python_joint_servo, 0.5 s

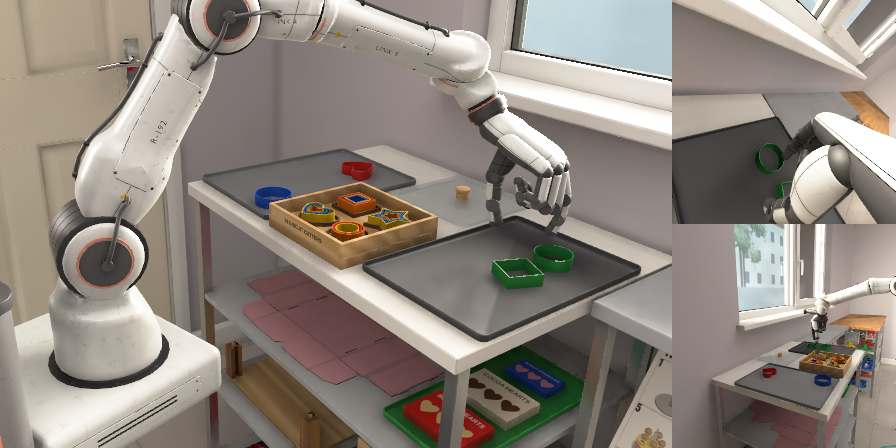R joints 25 24 84 -52 60 49, 646 -367 931, -1 0 -100, 29 -96 0, 46, tips 21 20 177, 21 112 178, 9 61 105, -14 57 94, -30 56 84. Torso joints 384. Base. Camera -435 -804 1391, 72 57 -39, 63 -78 3
arm.servo_j([0.434, 0.418, 1.466, -0.901, 1.051, 0.860])
arm.gripper.move(0.046)
arm.move_thumb(0.021, 0.020, 0.177)
arm.move_index(0.021, 0.112, 0.178)
arm.move_middle(0.009, 0.061, 0.105)
arm.move_ring(-0.014, 0.057, 0.094)
arm.move_little(-0.030, 0.056, 0.084)
torso.move(0.384)
base.move(0.000, 0.000, 0.000)

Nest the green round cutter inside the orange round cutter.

arm.servo_j([0.471, 0.583, 1.274, -0.920, 1.089, 0.867])
arm.move_thumb(0.021, 0.019, 0.177)
